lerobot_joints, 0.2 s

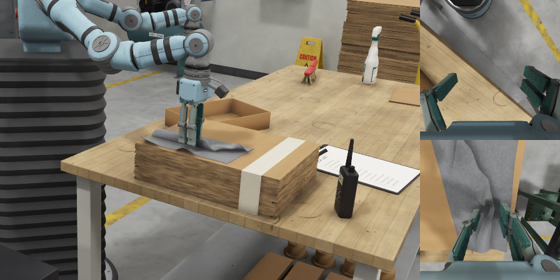R joints 38 58 57 43 -108 -164, 351 -591 133, -1 0 -100, -71 -71 1, 39. L joints 63 0 41 0 -104 0, 552 212 106, 0 0 -100, 0 100 0, 120. Torso joints 410. Camera -12 -1875 588, 29 90 -33, 96 -28 6
{"right_j1.pos": 38.4, "right_j2.pos": 57.9, "right_j3.pos": 57.1, "right_j4.pos": 43.4, "right_j5.pos": -107.8, "right_j6.pos": -163.9, "right_grip.pos": 33, "left_j1.pos": 62.7, "left_j2.pos": 0.0, "left_j3.pos": 40.8, "left_j4.pos": 0.0, "left_j5.pos": -103.6, "left_j6.pos": 0.0, "left_grip.pos": 100, "t1.pos": 409.6}

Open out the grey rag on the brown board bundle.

{"right_j1.pos": 43.2, "right_j2.pos": 58.1, "right_j3.pos": 56.9, "right_j4.pos": 41.4, "right_j5.pos": -111.6, "right_j6.pos": -164.4, "right_grip.pos": 33, "left_j1.pos": 62.8, "left_j2.pos": 0.0, "left_j3.pos": 40.7, "left_j4.pos": 0.0, "left_j5.pos": -103.5, "left_j6.pos": 0.0, "left_grip.pos": 100, "t1.pos": 409.6}
